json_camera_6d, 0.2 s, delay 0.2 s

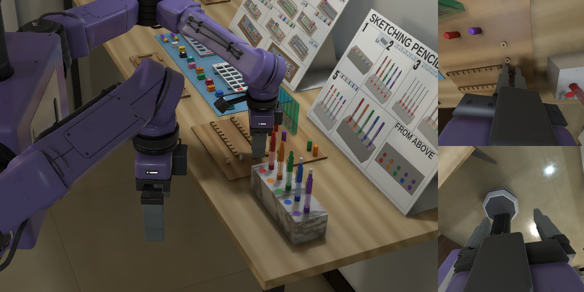R -93 98 1113, -2 83 56, -2 56 -83, 94. L 88 6 1631, -2 77 63, 1 63 -77, 14. Base. Camera 953, 2 -83 -56
{"right": {"position": [-0.093, 0.098, 1.113], "rotation": [1.000, 0.028, -0.009, -0.023, 0.561, -0.827], "gripper": 0.094}, "left": {"position": [0.088, 0.006, 1.631], "rotation": [1.000, 0.009, 0.022, 0.011, 0.634, -0.774], "gripper": 0.014}, "base": [0.000, 0.000, 0.000]}

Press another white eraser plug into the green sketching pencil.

{"right": {"position": [-0.093, 0.098, 1.113], "rotation": [1.000, 0.028, -0.009, -0.023, 0.561, -0.827], "gripper": 0.094}, "left": {"position": [0.088, 0.010, 1.634], "rotation": [1.000, 0.008, 0.021, 0.011, 0.633, -0.774], "gripper": 0.014}, "base": [0.000, 0.000, -0.001]}
